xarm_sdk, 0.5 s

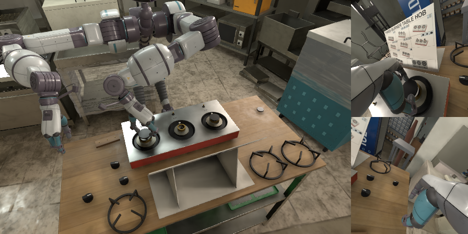R 677 -506 159, 0 0 -100, 96 -27 0, 36, tips 21 19 153, 22 97 155, 8 54 93. L 714 -180 126, 1 0 -100, -65 -76 -1, 29, tips 23 -25 139, 24 -92 141, 9 -56 78. Base. Camera 1336 -237 817, -68 22 -70, 33 94 -2
right.set_servo_cartesian([677.3, -506.2, 158.6, -179.9, 0.1, 74.4])
right.set_gripper_position(258)
right.move_thumb(21.4, 19.3, 153.4)
right.move_index(21.6, 97.4, 154.9)
right.move_middle(8.4, 54.2, 93.0)
left.set_servo_cartesian([714.1, -180.4, 125.9, -179.6, -0.5, -40.8])
left.set_gripper_position(206)
left.move_thumb(23.3, -24.7, 139.1)
left.move_index(23.7, -92.2, 140.5)
left.move_middle(8.7, -55.6, 78.1)
base.move(0.0, 0.0, 0.0)

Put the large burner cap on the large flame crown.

right.set_servo_cartesian([677.2, -506.2, 158.6, -179.9, 0.1, 74.4])
right.set_gripper_position(259)
right.move_thumb(21.4, 19.0, 153.5)
right.move_index(21.6, 97.5, 154.9)
right.move_middle(8.3, 54.2, 93.1)
left.set_servo_cartesian([714.8, -181.5, 111.4, -180.1, -0.3, -40.8])
left.set_gripper_position(99)
left.move_thumb(23.9, -39.8, 135.1)
left.move_index(25.8, -77.1, 135.5)
left.move_middle(8.7, -55.6, 78.0)
base.move(0.0, -0.1, 0.0)
